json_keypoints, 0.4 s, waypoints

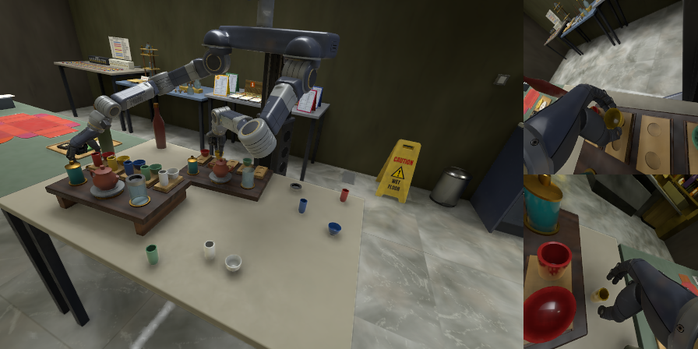R 610 -396 77, 0 0 -100, 97 -26 0, 54, tips 15 12 125, 24 81 126, 6 80 126, -10 40 66, -21 39 60. L 150 -124 81, 0 0 -100, 50 87 0, 36, tips 15 -20 124, 24 -71 125, 6 -72 125, -10 -43 56, -22 -42 50. Base. Camera 863 653 560, -71 -51 -49, -62 78 9
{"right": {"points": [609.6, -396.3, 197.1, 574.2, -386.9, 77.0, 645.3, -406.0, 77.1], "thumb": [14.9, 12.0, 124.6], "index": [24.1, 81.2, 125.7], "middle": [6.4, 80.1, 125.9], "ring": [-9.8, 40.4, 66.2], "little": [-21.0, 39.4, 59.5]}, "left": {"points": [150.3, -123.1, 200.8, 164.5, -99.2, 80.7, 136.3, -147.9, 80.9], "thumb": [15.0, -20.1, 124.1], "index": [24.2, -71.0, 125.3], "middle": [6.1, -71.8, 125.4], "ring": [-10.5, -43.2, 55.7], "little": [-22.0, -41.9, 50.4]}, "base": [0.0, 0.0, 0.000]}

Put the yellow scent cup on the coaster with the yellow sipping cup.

{"right": {"points": [610.6, -396.8, 173.3, 592.5, -392.1, 53.2, 628.9, -401.9, 53.3], "thumb": [14.9, 31.5, 124.7], "index": [24.2, 62.4, 125.8], "middle": [6.4, 63.1, 126.0], "little": [-21.5, 39.6, 59.4]}, "left": {"points": [150.8, -122.4, 191.5, 161.5, -105.4, 71.4, 140.7, -141.5, 71.7], "thumb": [16.3, -34.1, 121.8], "index": [22.6, -65.0, 124.1], "middle": [6.0, -64.2, 123.5], "ring": [-10.2, -42.6, 55.9], "little": [-21.6, -41.9, 50.4]}, "base": [-0.1, 0.0, 0.000]}
